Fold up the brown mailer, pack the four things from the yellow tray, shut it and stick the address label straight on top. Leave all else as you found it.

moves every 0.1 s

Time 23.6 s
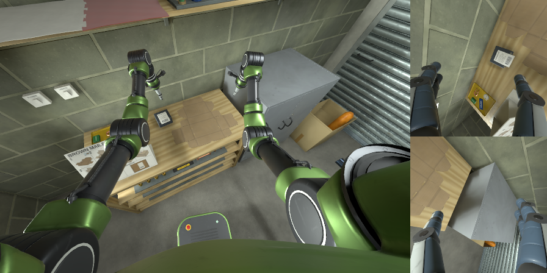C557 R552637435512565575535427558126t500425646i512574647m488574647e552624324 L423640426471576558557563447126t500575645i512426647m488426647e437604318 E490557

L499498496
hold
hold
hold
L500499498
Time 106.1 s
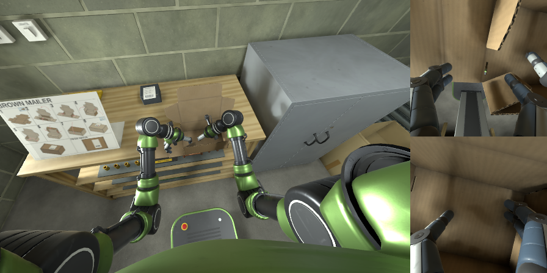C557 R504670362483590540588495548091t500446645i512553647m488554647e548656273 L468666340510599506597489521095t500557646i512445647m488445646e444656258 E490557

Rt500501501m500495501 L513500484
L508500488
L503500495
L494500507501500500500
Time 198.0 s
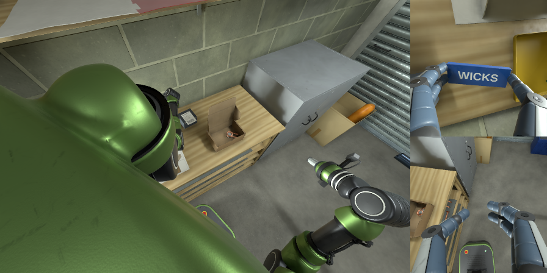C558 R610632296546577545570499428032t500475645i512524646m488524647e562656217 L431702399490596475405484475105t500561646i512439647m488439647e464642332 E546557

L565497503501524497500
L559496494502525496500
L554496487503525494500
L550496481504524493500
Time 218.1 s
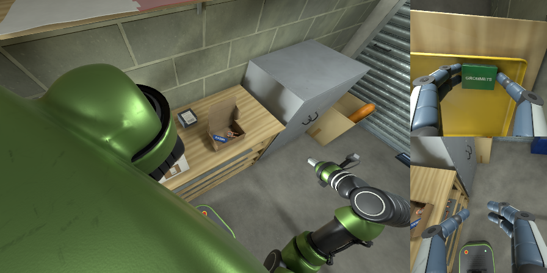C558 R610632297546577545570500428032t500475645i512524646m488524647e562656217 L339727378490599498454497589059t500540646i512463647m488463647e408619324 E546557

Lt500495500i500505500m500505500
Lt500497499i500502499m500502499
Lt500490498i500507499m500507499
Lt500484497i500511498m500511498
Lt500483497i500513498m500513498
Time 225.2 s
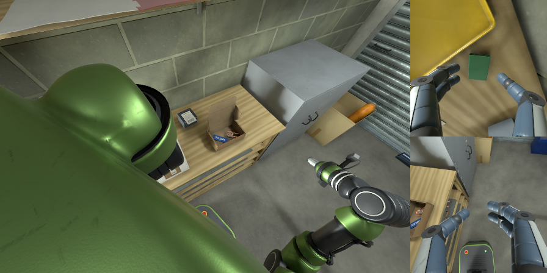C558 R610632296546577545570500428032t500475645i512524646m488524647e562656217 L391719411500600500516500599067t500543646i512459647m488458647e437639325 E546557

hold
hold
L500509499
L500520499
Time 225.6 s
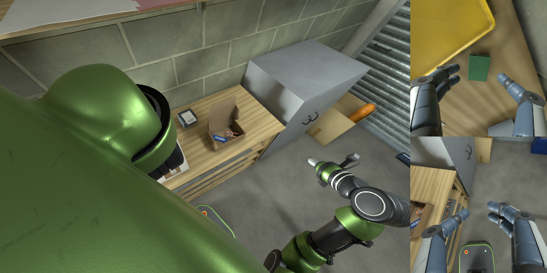C558 R610632297546577545570500428032t500475645i512524646m488524647e562656217 L391720411500600500516500599067t500543646i512459647m488458647e437639326 E546557

L500527499
L500527498
L500518499
L500510498
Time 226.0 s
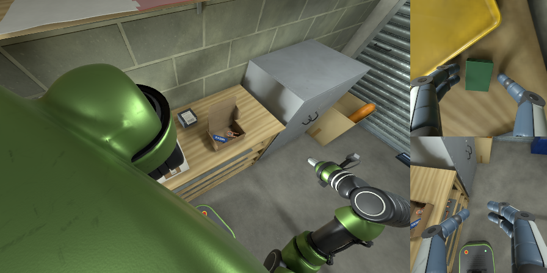C558 R610632296546577545570500428032t500475645i512524646m488524647e562656217 L391728411500600500516500599067t500543646i512459647m488458647e434634330 E546557

hold
hold
Li500499500
hold
Lt500495500i500505500m500505500
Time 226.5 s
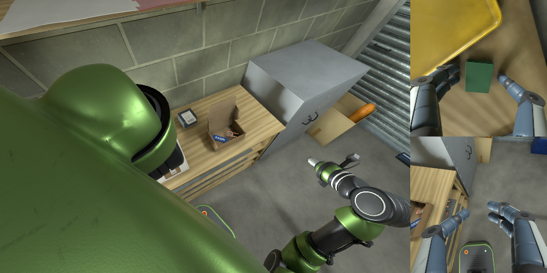C558 R610632297546577545570500428032t500475645i512524646m488524647e562656217 L391729411500600500516500599067t500543646i512459647m488458647e433634331 E546557

hold
Lt500495500m500505500
Lt500495500i500505500m500505500
Lt500495500i500505500m500505500
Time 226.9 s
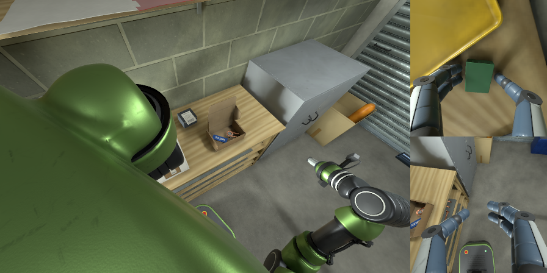C558 R610632297546577545570500428032t500475645i512524646m488524647e562656217 L391729411500600500516500599055t500536646i512464647m488464647e433634331 E546557

Lt500495500i500505500m500505500
Lt500495500i500505500m500505500
Lt500495500i500505500m500505500
Lt500495500i500505500m500505500
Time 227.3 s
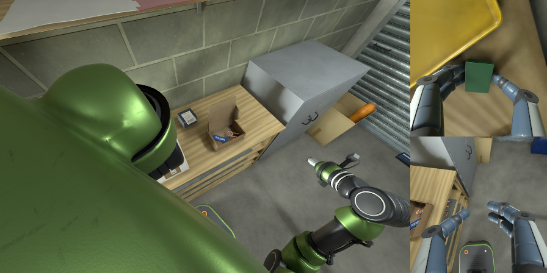C558 R610632297546577545570500428032t500475645i512524646m488524647e562656217 L391729411500600500516500599044t500530646i512469647m488469647e433634331 E546557

Lt500494500i500505500m500505500
Lt500499500i500505500m500501500
Lt500495499i500504499m500504499
Lt500487496i500510498m500510498
Lt500479493i500515496m500516496
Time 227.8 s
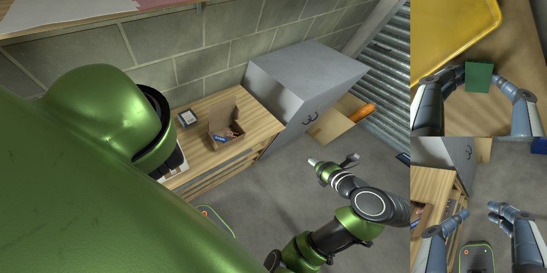C558 R610632297546577545570500428032t500475645i512524646m488524647e562656217 L391729411500600500516500599040t500528645i512471647m488471647e433634331 E546557

Lt500478492i500517495m500518495
Li500518495
Lm500519495
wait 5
L501498499
L501496498
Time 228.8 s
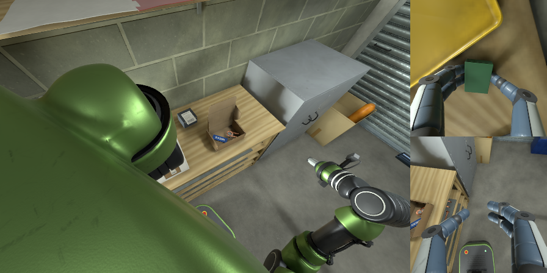C558 R610632297546577545570500428032t500475645i512524646m488524647e562656217 L391729411500600500516500599038t500527645i512471647m488471647e433634331 E546557

L501490499
L500481499
L500478498
L500482498
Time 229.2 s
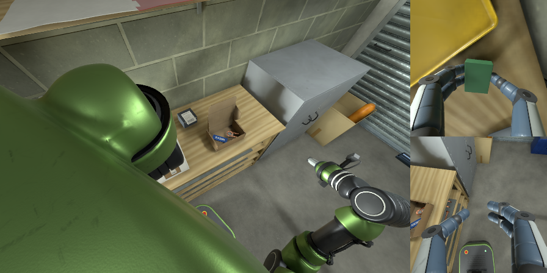C558 R610632296546577545570500428032t500475645i512524646m488524647e562656217 L391724411500600500516500599038t500527645i512471647m488471647e435636328 E546557

hold
hold
hold
hold
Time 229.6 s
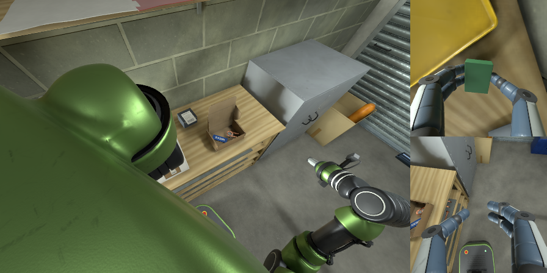C558 R610632297546577545570500428032t500475645i512524646m488524647e562656217 L391722411500600500516500599038t500527645i512471647m488471647e436638327 E546557

L515485502499506499500
L531471505498512498500
L546459508497519497500
L552456508497523496500
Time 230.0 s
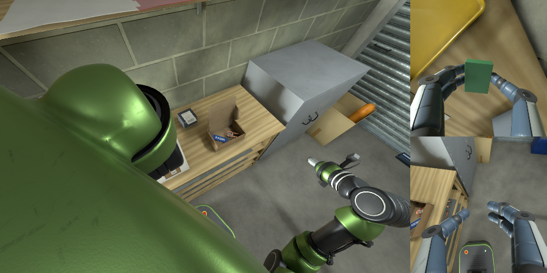C558 R610632296546577545570499428032t500475645i512524646m488524647e562656217 L400714413502600498529501596038t500527645i512471647m488471647e440640326 E546557

L554457507497525496500
L554462505498526497500
L554466503498526498500
L555470499499526498500
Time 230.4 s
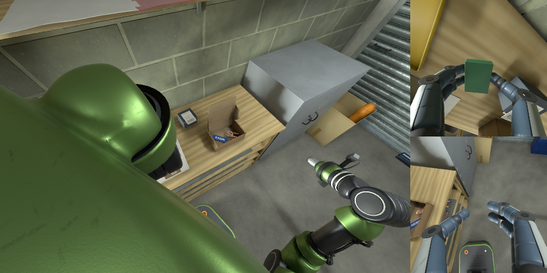C558 R610632297546577545570499428032t500475645i512524646m488524647e562656217 L417703414503600495554503584038t500527645i512471647m488471647e445642326 E546557

L556473495499526498500
L557476490500526498500
L561478483500526498500
L564480476501526498500
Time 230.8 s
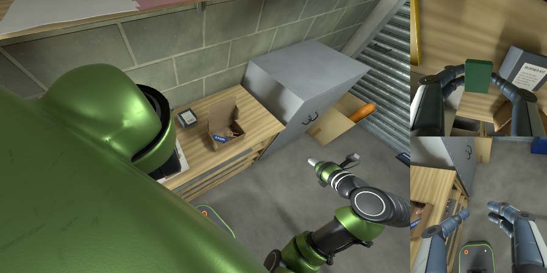C558 R610632296546577545570499428032t500475645i512524646m488524647e562656217 L435695412503600494575502566038t500527645i512471647m488471647e452645324 E546557

L565483469502525498500
L564486463502523497500
L562490457502521496500
L560492453502519496500
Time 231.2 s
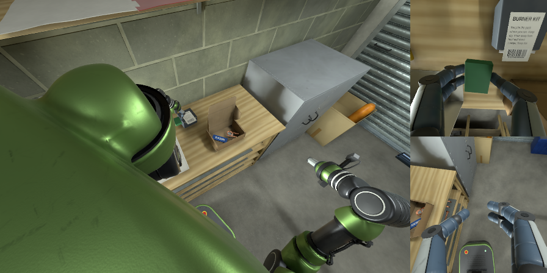C558 R610632296546577545570499428032t500475645i512524646m488524647e561656217 L455691401504600496589498545038t500527645i512471647m488471647e460651315 E546557

L558494451503517495500
L556496450503515495500
L554497450503512494500
L552498451503510495500
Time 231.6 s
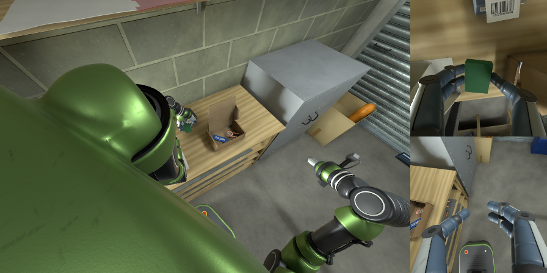C558 R610632297546577545570500428032t500475645i512524646m488524647e561656217 L473690386508600499595493530038t500527645i512471647m488471647e466656300 E546557

L551497452504508495500
L551497453504506496500
L551497456505502497500
L552497460505500498500
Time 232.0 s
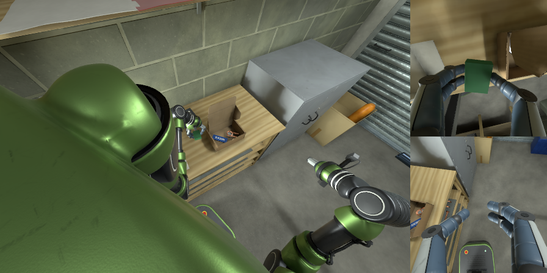C558 R610632297546577545570500428032t500475645i512524646m488524647e561656217 L489689372512599503596488524038t500527645i512471647m488471647e470658285 E546557

L554497468505496499500
L556497478505494501500
L556497491504492502500
L555498502504491503500t500481494i500519494m500519494
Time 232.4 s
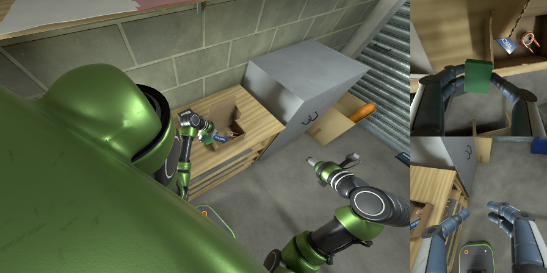C558 R610632297546577545570500428032t500475645i512524646m488524647e561656217 L507689366509599508595489529038t500527645i512471647m488471647e469658274 E546557

L552499512502491503500
L549501519502492504500
L546504525501493504500
L544508528500494504500
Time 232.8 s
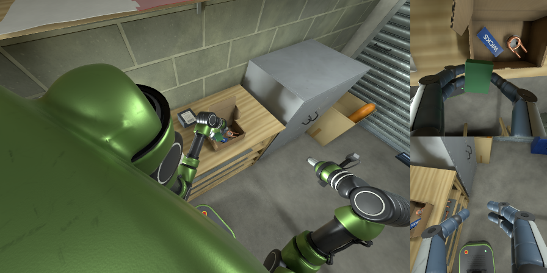C558 R610632297546577545570500428032t500475645i512524646m488524647e561656217 L522690372503599510592493538038t500527645i512472646m488471646e471658281 E546557

L541513530499495504500
L537519529498495504500
L531528527498495504500
L525535523498496503500
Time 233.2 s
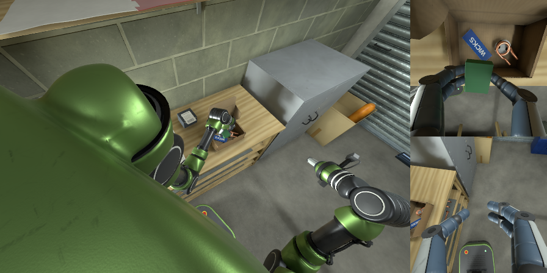C558 R610632297546577545570500428032t500475645i512524646m488524647e561656217 L534696381498600508590498543038t500527645i512472646m488472646e477657293 E546557

L517543517497496503500
L509547512497497502500
L503550507497497502500
L499551503498497502500
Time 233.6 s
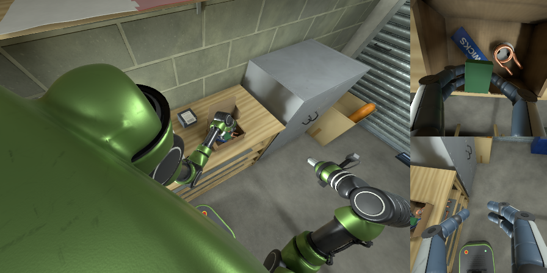C558 R610632297546577545570500428032t500475645i512524646m488524647e561656217 L537711385495600504589503546038t500527645i512472646m488472646e481656299 E546557

L498547501
L498541499
L498528499500500500500
L499515499
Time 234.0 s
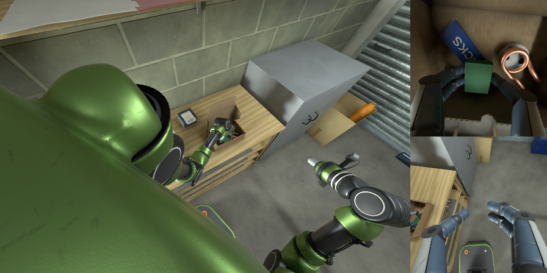C558 R610632297546577545570500428032t500475645i512524646m488524647e561656217 L536724386494600503588504547038t500527645i512472646m488472646e482655301 E546557

hold
hold
hold
Rt500495501i500505501m500505500 Lt500485496i500514496m500514496
Rt500487501i500513501m500513500 Lt500495499i500505499m500505499
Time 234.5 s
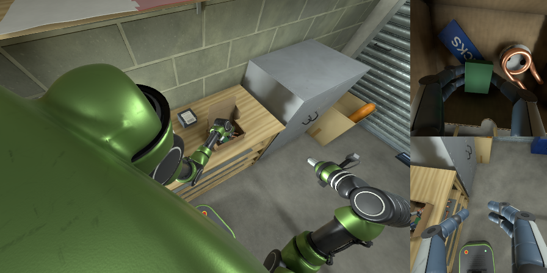C558 R610632297546577545570500428037t500472646i512526647m488526647e561656217 L536725386494600503588504547039t500527645i512472646m488471646e482655301 E546557

Rt500482500i500518500m500518500 Lt500501500i500499500m500499500
Lt500502500i500498500m500498500
Lt500502500i500497500m500497500
Rt500497500 Lt500503500i500496500m500496500
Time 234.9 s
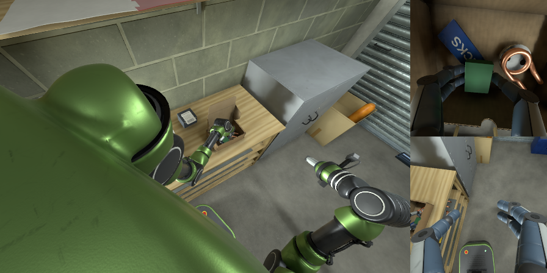C558 R610632297546577545570500428068t500457645i512542647m488542647e561656217 L536725386494600503588504547045t500530645i512469646m488469646e482655301 E546557

Ri500502500 Lt500513500i500489500m500489500
Lt500520500i500481500m500481500
Lt500520500i500482500m500482500
Li500488500
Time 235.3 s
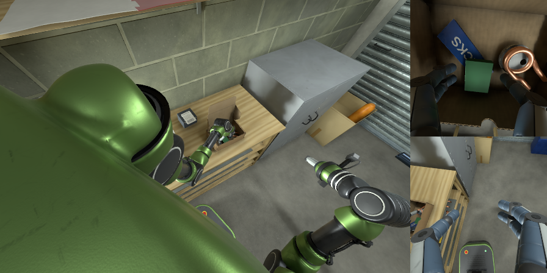C558 R610632297546577545570500428070t500456645i512543647m488543647e561656217 L536725386494600503588504547083t500550645i512451647m488450647e482655301 E546557

hold
hold
hold
hold
L499496499
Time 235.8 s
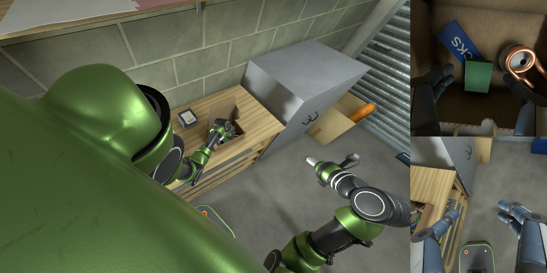C558 R610632297546577545570500428070t500456645i512543647m488543647e561656217 L536725386494600503588504547089t500554645i512448647m488448647e482655301 E546557

L500482499
L500465499500501500500
L501448496500504500500
L502439492500508501500
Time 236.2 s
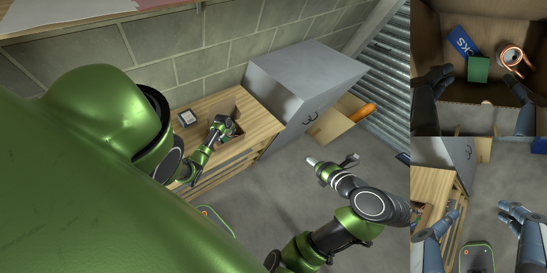C558 R610632297546577545570500428070t500456645i512543647m488543647e561656217 L537714385494600503589504545089t500554645i512448647m488448647e482655300 E546557

L505440486500515501500
L507447480501520501500
L508461475501523500500
L509473471501524500500
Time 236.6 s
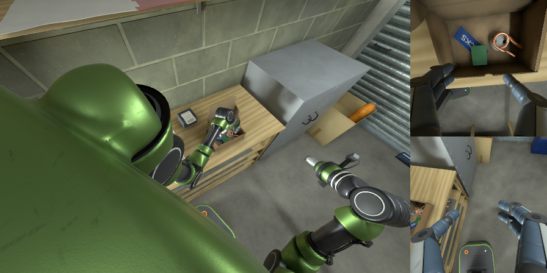C558 R610632297546577545570500428070t500456645i512543647m488543647e561656217 L539698380494600506596504526089t500554645i512448647m488448647e481656298 E546557

L509483470501525499500
R499501499 L509490469502525498500
R495510497502498498500 L509494469502525497500
R492520496504496496500 L509495469503525497500
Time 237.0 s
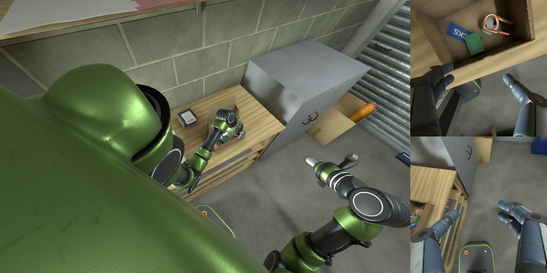C558 R609633296547576546570500429070t500456645i512543647m488543647e560656216 L542695370498600509600502499089t500554645i512448647m488448647e480657294 E546557

R488528494506494494500 L510496468504524496500
R487531493507493493500 L510496468505524495500
R487533493507492493500 L509497469505524494500
R487534494507492493500 L509497470505523492500
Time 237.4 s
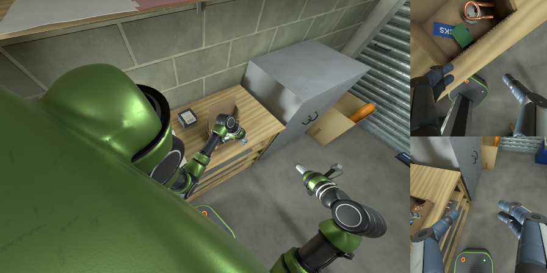C558 R606643295548569554576499435070t500456645i512543647m488543647e550658204 L545694361506599514596498473089t500554645i512448647m488448647e477658289 E546557

R487534494506492493500 L509497471506523491500
R487534495507492493500 L509497472506522490500
R487534494507492493500 L509497473507522490500
R487534494507493493500 L508497473507521489500
